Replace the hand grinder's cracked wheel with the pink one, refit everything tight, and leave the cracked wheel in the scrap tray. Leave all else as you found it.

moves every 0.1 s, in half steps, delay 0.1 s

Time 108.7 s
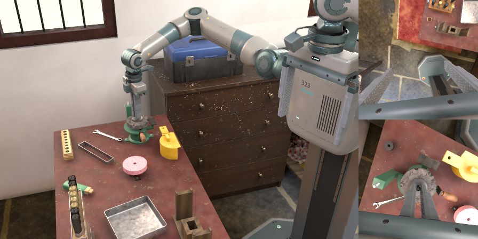C532 R449715604500600500562500422011e515624654 L565610419500600500439500579128e647560405

R502498500500346500500
R502498500500346500500
R502498500500348500500
R502496502500348500500
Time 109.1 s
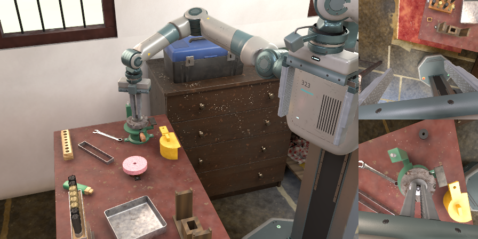C532 R449715604500600500600500494011e515625654 L565610419500600500439500579128e647560405

R502496502500348500500
R502496502500346500500
R502496500500346500500
R502494500500346500500
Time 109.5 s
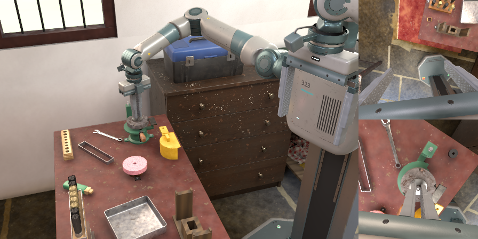C532 R449715604500600500572500569011e515625654 L565610418500600500439500579128e647560405

R502494500500348500500
R502494500500348500500
R502494500500348500500
R502494500500376500500
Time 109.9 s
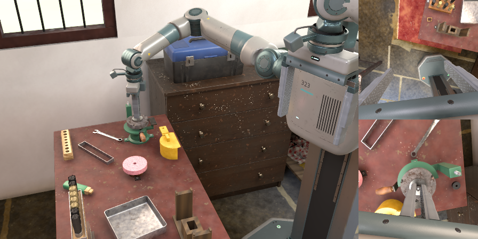C532 R449715605500600500498500600011e515625654 L565610419500600500439500579128e647560405

R502494500500420500500
hold
hold
hold
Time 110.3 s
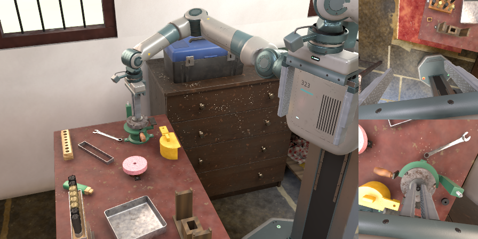C532 R449715605500600500455500589011e515626654 L565610419500600500439500579128e647560405

hold
R504496500
hold
hold
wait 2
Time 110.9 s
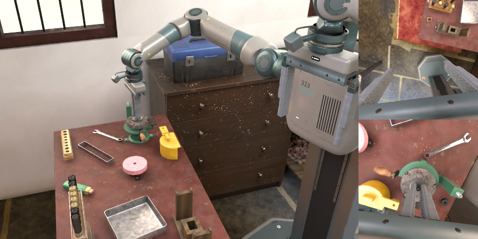C532 R449715605500600500454500589011e515625654 L565610419500600500439500579128e647560405

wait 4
R502496500500548500510
R502494500500596500500
R502494500500632500500
R502494500500646500500
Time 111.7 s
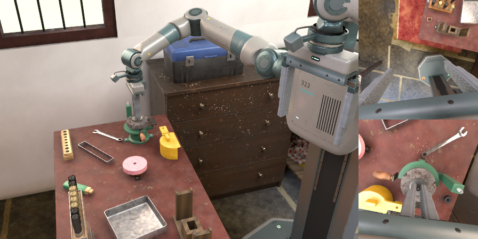C532 R449715605500600500472500596011e515625654 L565610419500600500439500579128e647560405

R502494500500650500500
R502494500500652500500
R502496500500652500500
R502500500500652500500
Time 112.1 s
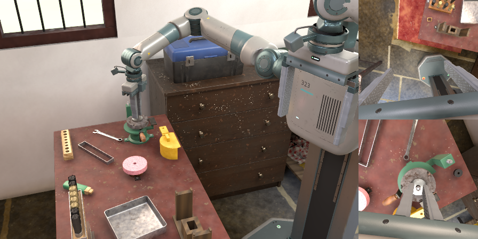C532 R449714605500600500549500587021e515625654 L565610419500600500439500579128e647560405

R502498500500652500500
R502498500500652500500
R504498500500652500500
R504498500500652500500
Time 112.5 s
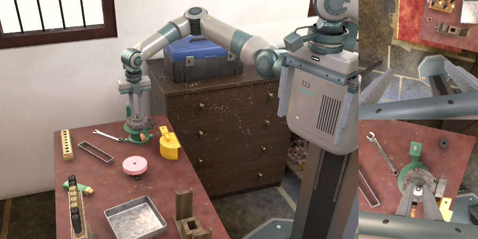C532 R449714605500600500597500522021e515624654 L565610419500600500439500579128e647560405

R504498500500652500500
R504498498500652500500
R502498498500652500500
R502498500502652500500
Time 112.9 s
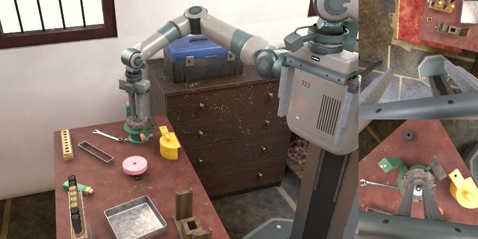C532 R449714605500600500583499444021e515623653 L565610419500600500439500579128e647560405

R502498500502652500500
R502496500502652500500
R504496500500652502500
R504498500500652502500
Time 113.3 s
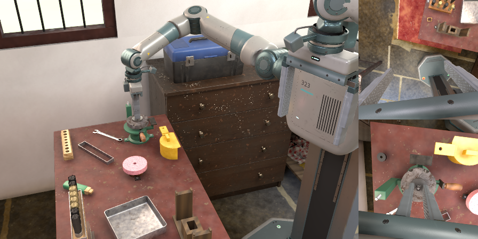C532 R449715605500600500514500401021e514623653 L565610419500600500439500579128e647560405

R504498500500652500500
R504498500500652500500
R502498500500652500500
R502498500500654500500e496504498
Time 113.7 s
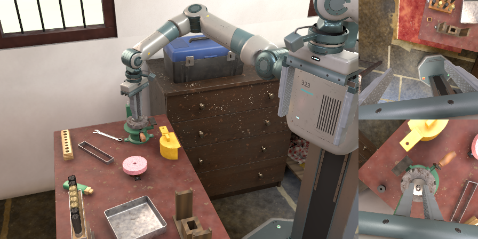C532 R449715605500600500437500422021e514621653 L565610419500600500439500579128e647560405

R502498498500648500500
R502496498500612500500
R504496500500568500479
R504496500500532500500
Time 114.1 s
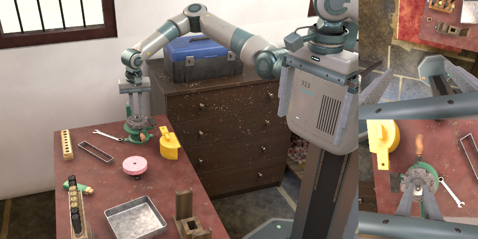C532 R449715605500600500401500489021e514620652 L565610419500600500439500579128e647560405

R504498500500508500500
R502498500500462500500
R502498500500412502500
R502498500500374502500
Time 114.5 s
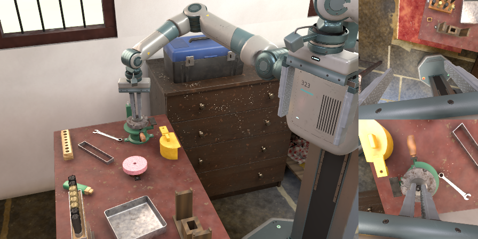C532 R449715605501600500400501498012e514620652 L565610419500600500439500579128e647560405

R502496500500356502500
R502496500500350500500
R502496500500348500500
R502496500500348500500
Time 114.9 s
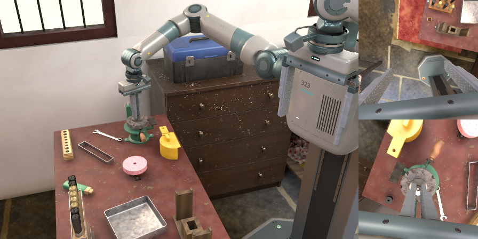C532 R449715605500600500426500433011e514621653 L565610419500600500439500579128e647560405

R502496500500348502500
R502496500500348502500
R502496500500348500500
R502496500500346500500
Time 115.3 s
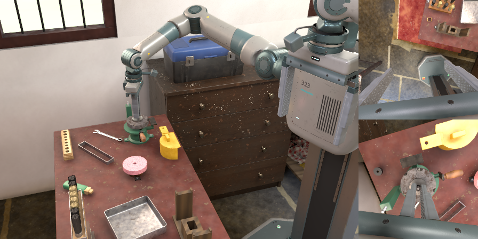C532 R449715605500600500499500400011e514622653 L565610419500600500439500579128e647560405

R502496500500346500500
R502496500500346500500
R504498500500348500500
R504498500500348500500
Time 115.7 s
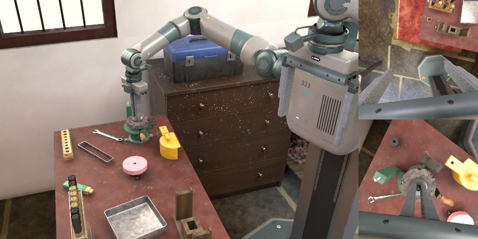C532 R449714605500600500573500432011e514624653 L565610419500600500439500579128e647560405

R504498500500348500500
R502496500500346500500
R502496500500346500500
R502496500500346500500
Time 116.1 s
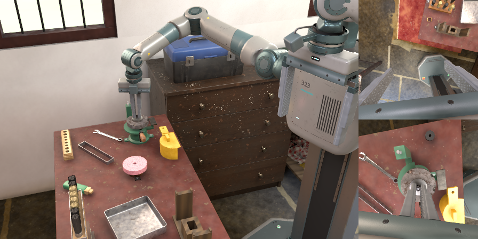C532 R449715605500600500600500508011e515624654 L565610419500600500439500579128e647560405

R502496500500348500500
R502496500500348500500
R502496500500348500500
R502496500500348500500
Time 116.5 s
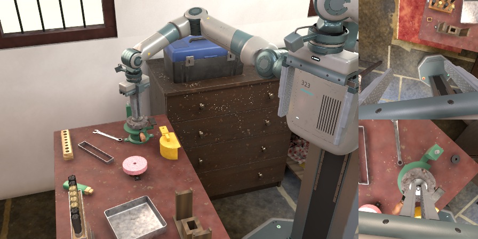C532 R449714605500600500561500579011e515625654 L565610419500600500439500579128e647560405

R502494500500346500500
R502494500500350500500
R502496500500384502500
R502496500500430502500
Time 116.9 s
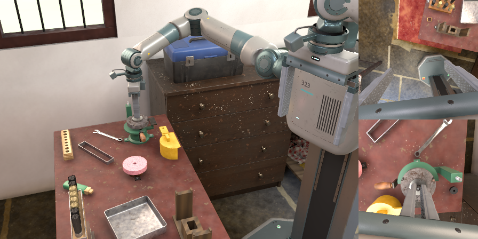C532 R449714605500600500483500599011e515625654 L565610419500600500439500579128e647560405

hold
R502498500500488500500
hold
R502498500
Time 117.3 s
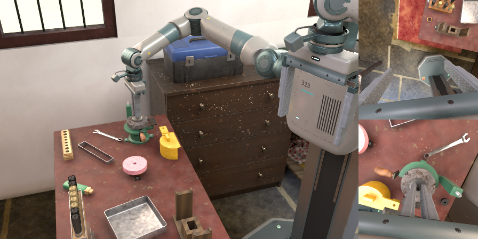C532 R449714605500600500455500589011e515625654 L565610419500600500439500579128e647560405

hold
R502496500
R504480500
R506462503
R522452519500506500500
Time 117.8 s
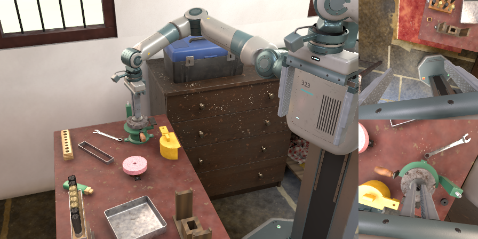C532 R449714605500600500454500589011e515625654 L565610419500600500439500579128e647560405

R547456542500512500500
R569482565500518500500
R583512579500520500500
R588536585500522500500
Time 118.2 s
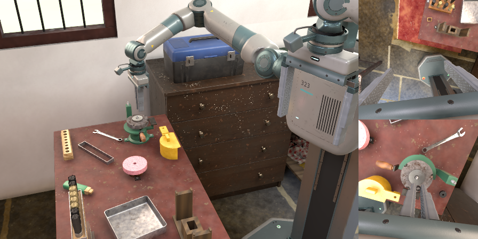C532 R454708609500600500458500591011e521613656 L565610418500600500439500579128e647560405

R590550588500524500500
R583568581500522500500
R574584569500520500500
R554602549500514500500
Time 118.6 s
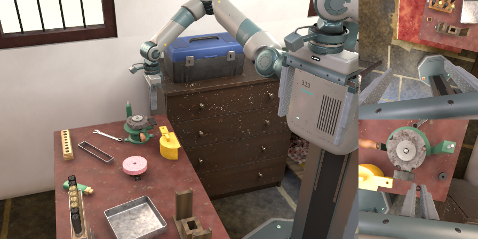C532 R467715623500600500470500595011e530602658 L565610419500600500439500579128e647560405

R537616531
R520614515
R509600507
R504574502
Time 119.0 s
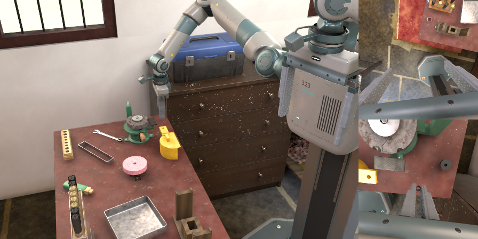C532 R474732629500600500475500597011e528606658 L565610419500600500439500579128e647560405

R504550500
R504528500
R504512498500500500500
hold
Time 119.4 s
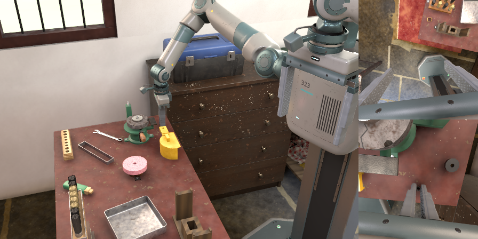C532 R474743629500600500476500597011e525612658 L565610419500600500439500579128e647560405

hold
hold
R502500500500500500515
R502498500
R502496500
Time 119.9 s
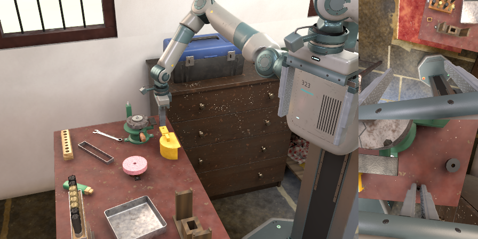C532 R475743629500600500476500597017e524613658 L565610419500600500439500579128e647560405

R502488500
R502472498
R502450498
R500420498
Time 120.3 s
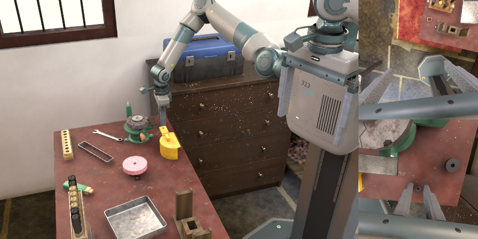C532 R474742629500600500476500597026e525612658 L565610419500600500439500579128e647560405

R497394494500500500537
R486380484
R472378468
R454390450
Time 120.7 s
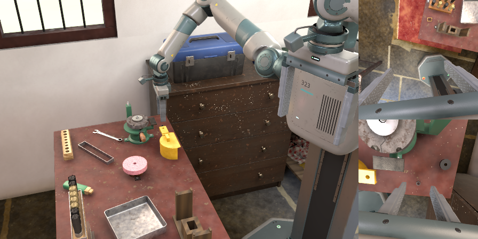C532 R473728628500600500476500597063e530604658 L565610419500600500439500579128e647560405

R437406436
R425428422
R418446415
R414464411
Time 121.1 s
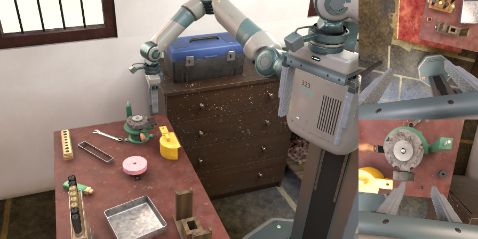C532 R464712620500600500475500597063e528603657 L565610418500600500439500579128e647560405

R418482415
R439518438
R464550463
R486558484
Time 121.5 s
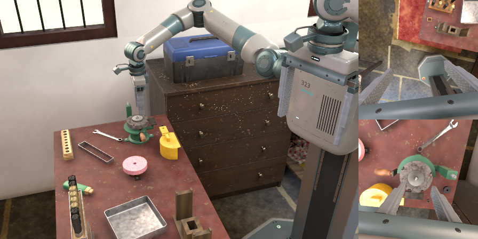C532 R451709607501600500475500597063e517618654 L565610418500600500439500579128e647560405

R497548494
R502528498
hold
hold
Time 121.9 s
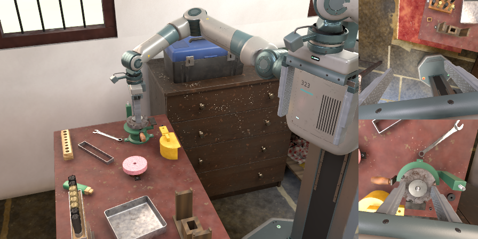C532 R449717605500600500476500597063e514625654 L565610419500600500439500579128e647560405

hold
hold
R502498500500500500460
R502496500500500500460
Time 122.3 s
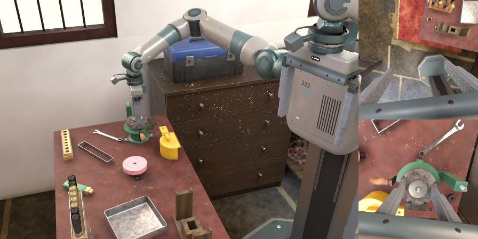C532 R449718605500600500476500597063e514626654 L565610419500600500439500579128e647560405

R502496500500500500460
R504496500500500500490
R504496500500500500490
R504496500500500502490
hold
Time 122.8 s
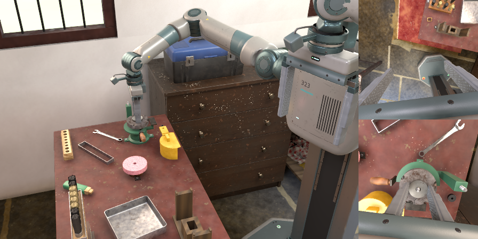C532 R449718605500600500476500597045e514626654 L565610419500600500439500579128e647560405

hold
R502498500500500500500
hold
hold
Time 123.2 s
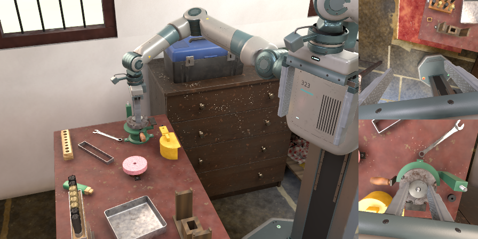C532 R449718605500600500476500597045e514625654 L565610419500600500439500579128e647560405

hold
hold
R502472500
R506448503500502500500
R515426524500506500500e525444509
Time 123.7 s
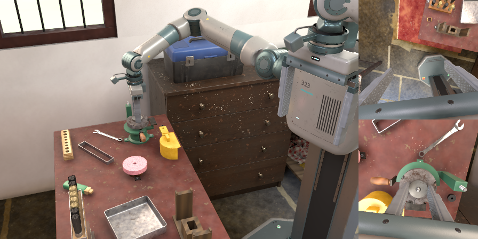C532 R449717605500600500476500597045e514625654 L565610419500600500439500579128e647560405

R530428550500514500500
R545464580500522500500
R556506604500528500500
R562542616500530500500
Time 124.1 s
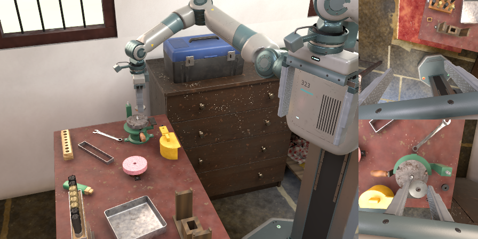C532 R453708613500600500483500599045e520613655 L565610418500600500439500579128e647560405

R564556623500532500500
R563562625500532500500
R564568621502532500500
R556584606502528500500
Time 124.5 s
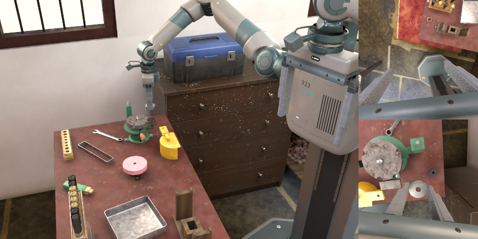C532 R463717631500600499500501600045e529604658 L565610419500600500439500579128e647560405

R546602584502522500500
R530610552
R517606526
R507584509
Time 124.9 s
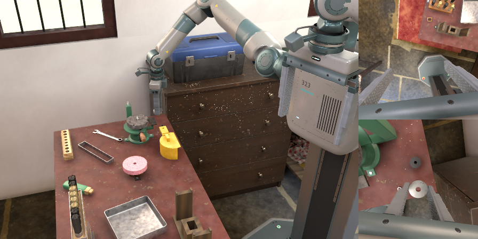C532 R469733644500600499512501599045e530606659 L565610419500600500439500579128e647560405

R504556502502502500500
R504530500
hold
hold
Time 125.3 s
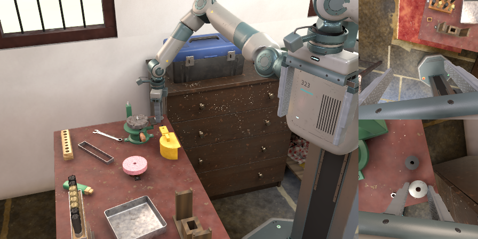C532 R470743644500600500513500599045e526613659 L565610419500600500439500579128e647560405

hold
hold
R502498500500500500515
hold
R502496500
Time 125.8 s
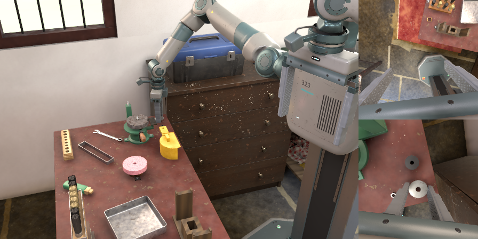C532 R470743645500600500513500599047e526613659 L565610419500600500439500579128e647560405

R502490500
R502472500
R502448500
R502416498
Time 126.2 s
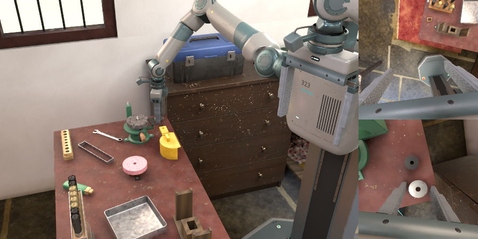C532 R470742645500600500513500599060e526612659 L565610419500600500439500579128e647560405

R501392494500500500540
R494376483500500500540
R486374468500502500540
R473388440500504500517
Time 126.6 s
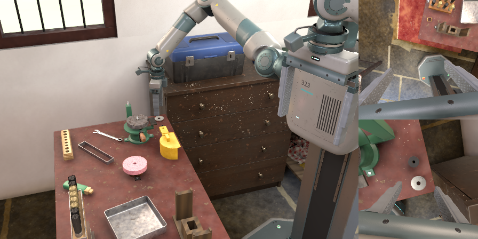C532 R469728644500600500513500599096e531603659 L565610419500600500439500579128e647560405

R462410419500506500500
R452436397498508500500
R445458387498508500500
R442472380498510500500
